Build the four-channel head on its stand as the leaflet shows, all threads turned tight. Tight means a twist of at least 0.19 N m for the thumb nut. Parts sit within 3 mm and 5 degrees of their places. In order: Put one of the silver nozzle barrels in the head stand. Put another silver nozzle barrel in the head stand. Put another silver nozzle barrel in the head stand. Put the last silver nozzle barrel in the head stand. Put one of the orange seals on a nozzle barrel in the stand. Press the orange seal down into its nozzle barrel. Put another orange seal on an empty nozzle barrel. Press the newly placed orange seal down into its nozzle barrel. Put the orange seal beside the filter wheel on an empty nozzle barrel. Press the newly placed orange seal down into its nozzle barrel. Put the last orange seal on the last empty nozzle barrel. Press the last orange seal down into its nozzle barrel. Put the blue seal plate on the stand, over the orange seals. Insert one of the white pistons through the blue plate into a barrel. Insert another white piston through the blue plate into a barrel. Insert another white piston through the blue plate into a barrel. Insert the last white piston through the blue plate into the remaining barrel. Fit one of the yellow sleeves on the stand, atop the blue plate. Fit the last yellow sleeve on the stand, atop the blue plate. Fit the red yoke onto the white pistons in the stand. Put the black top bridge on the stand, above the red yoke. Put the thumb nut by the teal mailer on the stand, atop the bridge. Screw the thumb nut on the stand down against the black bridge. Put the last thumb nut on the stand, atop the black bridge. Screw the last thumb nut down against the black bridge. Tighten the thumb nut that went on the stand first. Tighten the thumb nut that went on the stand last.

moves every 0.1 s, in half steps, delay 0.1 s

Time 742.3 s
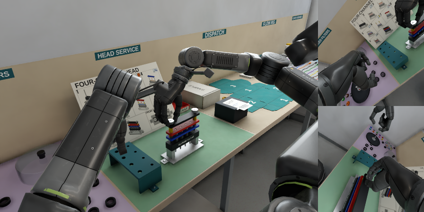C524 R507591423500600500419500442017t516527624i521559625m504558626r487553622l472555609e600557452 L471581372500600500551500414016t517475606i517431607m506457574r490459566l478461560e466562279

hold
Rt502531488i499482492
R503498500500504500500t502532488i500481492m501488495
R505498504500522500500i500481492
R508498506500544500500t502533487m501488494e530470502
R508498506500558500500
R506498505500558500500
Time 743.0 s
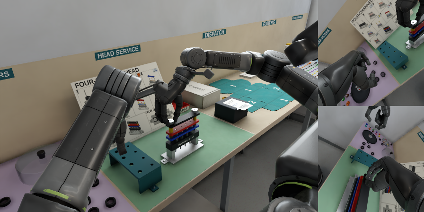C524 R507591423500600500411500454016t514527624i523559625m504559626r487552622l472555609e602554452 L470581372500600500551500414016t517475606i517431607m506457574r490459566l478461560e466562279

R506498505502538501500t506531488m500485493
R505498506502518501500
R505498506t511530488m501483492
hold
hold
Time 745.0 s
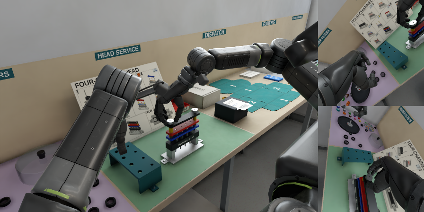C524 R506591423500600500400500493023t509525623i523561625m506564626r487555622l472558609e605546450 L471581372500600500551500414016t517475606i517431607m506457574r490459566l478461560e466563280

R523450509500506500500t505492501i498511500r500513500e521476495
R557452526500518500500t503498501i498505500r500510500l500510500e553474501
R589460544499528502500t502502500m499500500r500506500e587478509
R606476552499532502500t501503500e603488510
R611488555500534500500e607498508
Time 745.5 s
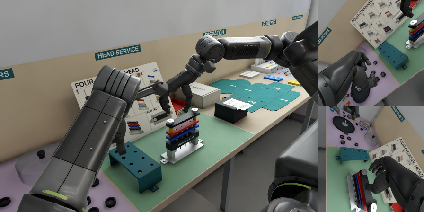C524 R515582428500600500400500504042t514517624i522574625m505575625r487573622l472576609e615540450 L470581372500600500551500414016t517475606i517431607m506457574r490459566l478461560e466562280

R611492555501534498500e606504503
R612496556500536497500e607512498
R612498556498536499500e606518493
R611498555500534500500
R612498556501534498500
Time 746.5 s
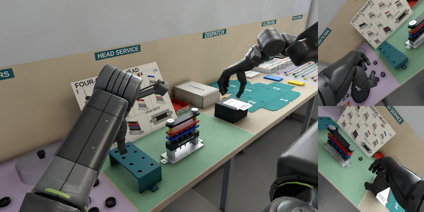C524 R568581455499600500419499559040t515519624i522574625m504574625r487575622l472577609e666552446 L471581372500600500551500414016t517475606i517431607m506457574r490459566l478461560e466562279

hold
R504498501
hold
hold
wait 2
R498498499
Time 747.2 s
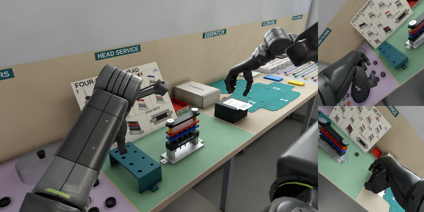C524 R574581458500600500422500563040t515519624i522574625m504574625r487575622l472577609e669554444 L471581372500600500551500414016t517475606i517431607m506457574r490459566l478461560e466562280

hold
hold
R500498500
hold
hold
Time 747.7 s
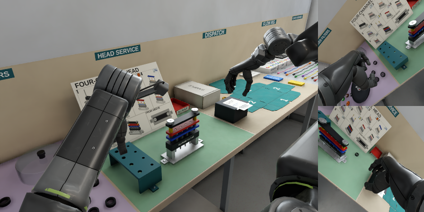C524 R574581458500600500422500563040t515519624i522574625m504574625r487575622l472577609e669554444 L471581372500600500551500414016t517475606i517431607m506457574r490459566l478461560e466562280

hold
hold
hold
hold
hold
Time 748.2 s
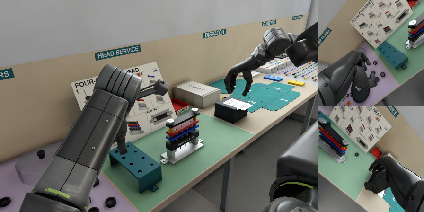C524 R573581458500600500422500563040t515519624i522574625m504574625r487575622l472577609e669554444 L471581372500600500551500414016t517475606i517431607m506457574r490459566l478461560e466562280

done
